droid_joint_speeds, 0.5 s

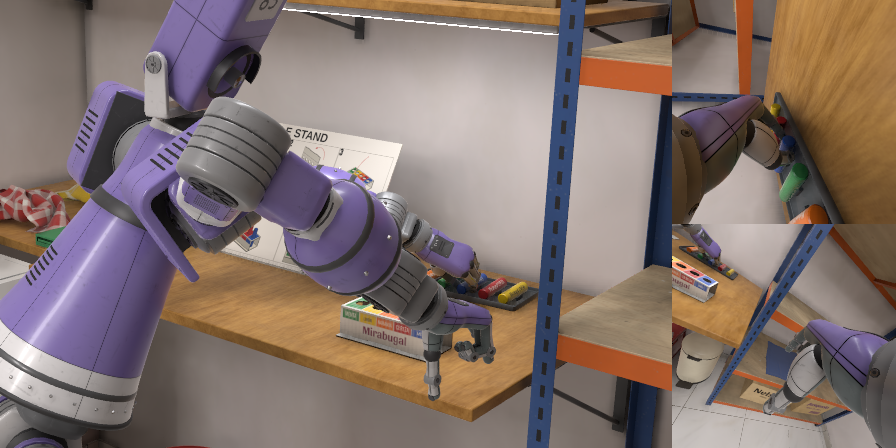R joints 60 123 -66 139 8 -6 86, 354 -352 977, 24 6 -97, 93 26 25, 61, tips 15 -5 125, 15 98 125, 6 44 74, -10 40 66. L joints 94 43 -84 78 38 -28 -13, 703 222 874, 60 37 -71, -53 85 0, 6, tips 15 -32 124, 16 -62 125, 6 -44 69, -10 -41 62. Torso joints 425. Base. Camera -376 -1534 1561, 40 88 -27, 91 -41 2

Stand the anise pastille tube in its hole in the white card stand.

[0.00, 0.00, 0.00, 0.00, 0.00, 0.00, 0.00, 0.37, 0.000, 0.000, 0.000, 0.000, 0.000, 0.000, 0.000, 0.000, 0.000, 0.000, 0.000, 0.000, 0.14, 0.11, 0.09, 0.35, 0.27, -0.34, 0.11, 1.00, 0.001, 0.007, 0.001, -0.002, -0.007, 0.002, 0.000, 0.000, -0.009, 0.000, -0.003, -0.009, 0.000, 0.000, 0.000, 0.000]
